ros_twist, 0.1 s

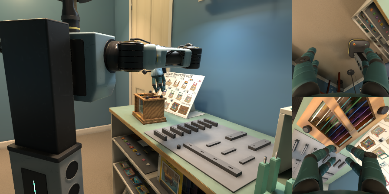R 514 -220 1015, 10 -17 -98, 99 2 10, 26, tips 19 -21 131, 19 21 131, -19 21 131, -19 -21 131. L 385 422 1132, 0 0 -100, 0 -100 0, 112, tips 19 66 131, 19 -66 131, -19 -66 131, -19 66 131. Base. Camera -537 -507 1203, 92 33 -21, 34 -94 2

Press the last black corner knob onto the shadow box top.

right_twist: {linear: {x: -0.149, y: -0.097, z: -0.033}, angular: {x: 0.16, y: 0.09, z: -0.89}}
right_gripper: {position: 0.026}
right_thumb: {thumb_x: 0.000, thumb_y: 0.000, thumb_z: 0.000}
right_index: {index_x: 0.000, index_y: 0.000, index_z: 0.000}
right_middle: {middle_x: 0.000, middle_y: 0.000, middle_z: 0.000}
right_ring: {ring_x: 0.000, ring_y: 0.000, ring_z: 0.000}
left_twist: {linear: {x: 0.000, y: 0.000, z: 0.000}, angular: {x: 0.00, y: 0.00, z: 0.00}}
left_gripper: {position: 0.112}
left_thumb: {thumb_x: 0.000, thumb_y: 0.000, thumb_z: 0.000}
left_index: {index_x: 0.000, index_y: 0.000, index_z: 0.000}
left_middle: {middle_x: 0.000, middle_y: 0.000, middle_z: 0.000}
left_ring: {ring_x: 0.000, ring_y: 0.000, ring_z: 0.000}
cmd_vel: {linear: {x: 0.000, y: 0.000}, angular: {z: 0.00}}
